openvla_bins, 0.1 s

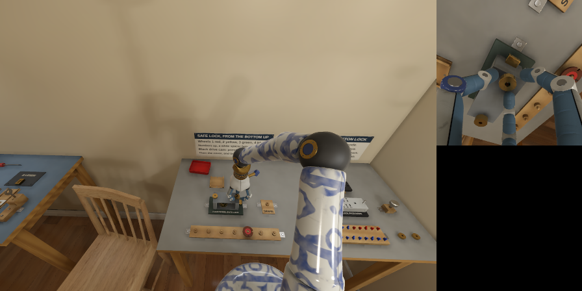R 94 238 834, 0 77 64, -4 64 -77, 35, tips 0 -26 147, 22 13 146, -23 13 146. Base. Camera 806, 0 -77 -64

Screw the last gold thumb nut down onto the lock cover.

127 129 129 128 128 128 64 128 128 128 128 128 128 128 128 128 128 128 128
